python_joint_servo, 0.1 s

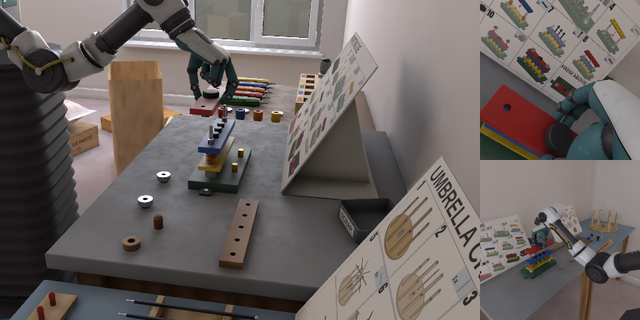R joints 49 15 84 9 -93 6, 628 -349 966, -1 1 -100, 99 -16 -1, 38, tips 15 20 124, 24 73 125, 6 74 125, -10 44 55, -22 42 50. Torso joints 307. Base. Camera 675 -1300 1232, 2 92 -40, 100 -1 3
arm.servo_j([0.851, 0.263, 1.469, 0.164, -1.626, 0.101])
arm.gripper.move(0.038)
arm.move_thumb(0.015, 0.020, 0.124)
arm.move_index(0.024, 0.073, 0.125)
arm.move_middle(0.006, 0.074, 0.125)
arm.move_ring(-0.010, 0.044, 0.055)
arm.move_little(-0.022, 0.042, 0.050)
torso.move(0.307)
base.move(0.000, 0.000, 0.000)

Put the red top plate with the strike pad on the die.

arm.servo_j([0.876, 0.276, 1.380, 0.173, -1.553, 0.080])
arm.gripper.move(0.024)
arm.move_thumb(0.018, 0.050, 0.115)
arm.move_index(0.023, 0.058, 0.122)
arm.move_middle(0.005, 0.058, 0.120)
arm.move_ring(-0.010, 0.043, 0.056)
arm.move_little(-0.022, 0.042, 0.051)
